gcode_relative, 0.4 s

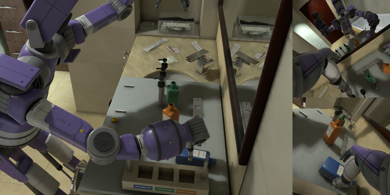R 622 -46 84, 3 0 -100, 10 99 0, 69, tips 15 4 125, 24 88 125, 7 89 126, -10 40 66. L 493 343 486, 0 0 -100, -100 0 0, 96, tips 15 12 123, 21 -106 124, 4 -106 125, -13 -107 122. Base. Camera 570 -843 921, -12 79 -60, 99 15 0

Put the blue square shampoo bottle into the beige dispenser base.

T1 G91 G1 X0.0 Y0.5 Z-29.9 A0.0 B0.0 C0.0 S62.7
T1 M100 (thumb) -0.2 1.6 0.0
T1 M100 (index) 0.0 -0.1 0.0
T1 M100 (middle) 0.4 -1.2 0.3
T1 M100 (ring) 0.0 0.0 -1.1
